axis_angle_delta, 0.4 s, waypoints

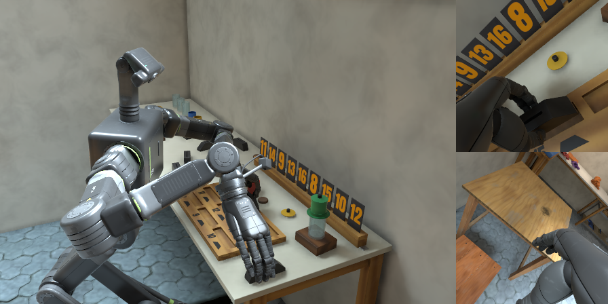R 425 -505 290, 1 1 -100, 57 -82 0, 96, tips 15 -12 123, 21 106 124, 4 106 125, -13 107 122, -28 104 102. L 397 156 63, 0 0 -100, -87 -50 0, 27, tips 15 -24 124, 24 -66 125, 7 -66 125, -10 -42 56, -22 -42 51. Base. Camera 429 -1226 850, -7 92 -40, 100 8 -1

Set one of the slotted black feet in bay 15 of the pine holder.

right position: 0.0 0.0 0.0; rotation: -0.97 0.18 0.16 0.1
left position: -0.4 -0.4 -0.9; rotation: 0.64 0.76 -0.01 0.6; gripper: 1.3; thumb: 0.1 -1.7 -0.4; index: -0.1 0.9 -0.3; middle: 0.0 0.7 -0.2; ring: 0.0 0.0 0.0; little: 0.1 0.1 0.1
base: 0.0 0.0 0.0
